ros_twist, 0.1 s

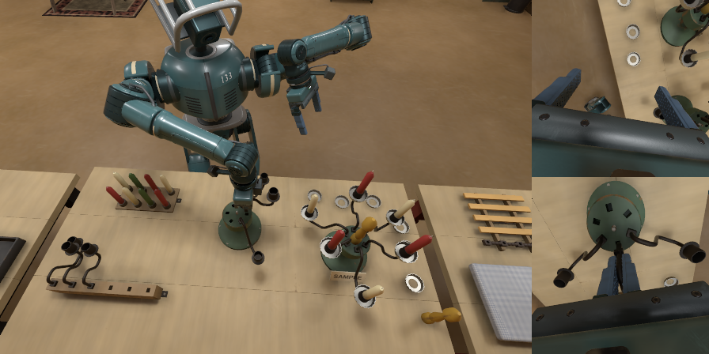R 509 33 201, 0 1 -100, -95 32 0, 8. L 328 287 311, 30 30 -91, 72 -69 1, 110. Base. Camera 851 -12 846, -54 16 -83, 27 96 1

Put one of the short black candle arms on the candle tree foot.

right_twist: {linear: {x: 0.014, y: 0.002, z: -0.040}, angular: {x: 0.00, y: 0.00, z: 0.00}}
right_gripper: {position: 0.000}
left_twist: {linear: {x: 0.000, y: 0.000, z: 0.000}, angular: {x: 0.00, y: 0.00, z: 0.00}}
left_gripper: {position: 0.110}
cmd_vel: {linear: {x: 0.000, y: 0.000}, angular: {z: 0.00}}
